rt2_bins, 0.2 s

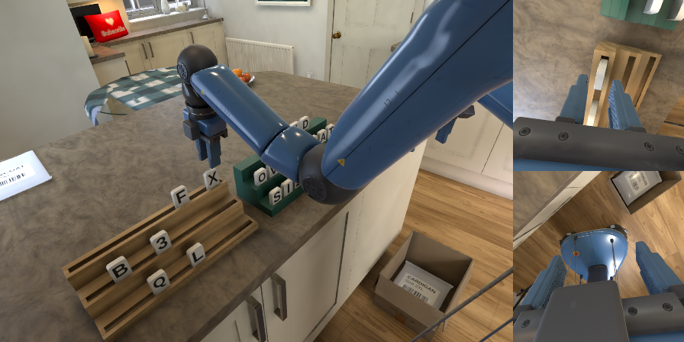R 446 -120 116, 4 1 -100, 0 -100 -1, 94. L 519 461 182, 12 5 -99, -89 -43 -13, 30. Base. Camera -85 509 549, 79 -21 -57, -31 -95 -8

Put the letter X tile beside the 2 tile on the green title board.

0 128 128 128 128 128 128 0 128 132 126 126 133 128 174 128 128 128
